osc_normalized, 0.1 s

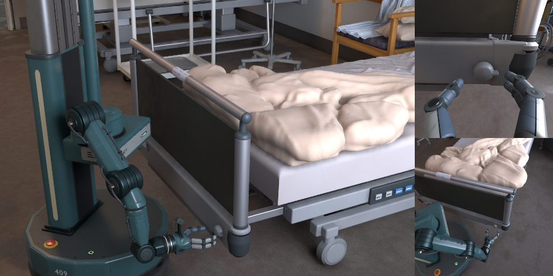R 463 -86 333, 71 71 -3, 71 -70 6, 67, tips 0 -41 123, 10 40 123, -10 40 123. Camera 975 -1602 1391, -29 87 -41, 95 32 0

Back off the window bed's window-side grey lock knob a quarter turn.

[0.001, 0.003, -0.001, 0.000, 0.000, 0.000, -0.30, 0.000, 0.000, 0.000, 0.000, 0.000, 0.000, 0.000, 0.000, 0.000]
